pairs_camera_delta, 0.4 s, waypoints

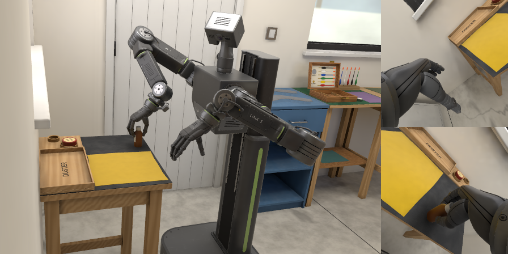R -215 30 1586, -8 93 35, -93 5 -36, 27, tips 13 20 104, 18 59 105, 3 59 106, -11 53 103, -23 55 92. L -8 84 1194, -9 94 34, 93 -4 37, 81, tips 13 10 103, 18 -89 104, 3 -90 105, -11 -90 102, -24 -88 86. Base. Camera 642, 9 -94 -34

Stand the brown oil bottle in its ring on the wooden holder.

R: position x=-33 y=-49 z=-20 rotation rx=-0.1 ry=+0.0 rz=+0.0 grip=-15 thumb thumb_x=+1 thumb_y=+22 thumb_z=-7 index index_x=-1 index_y=-14 index_z=-4 middle middle_x=+1 middle_y=-10 middle_z=-3 ring ring_x=+0 ring_y=-1 ring_z=+0 little little_x=+0 little_y=-1 little_z=+0 | L: position x=+0 y=+0 z=+0 rotation rx=-0.1 ry=+0.0 rz=+0.0 | base forward=+0 left=+0 turn_left=+0.0
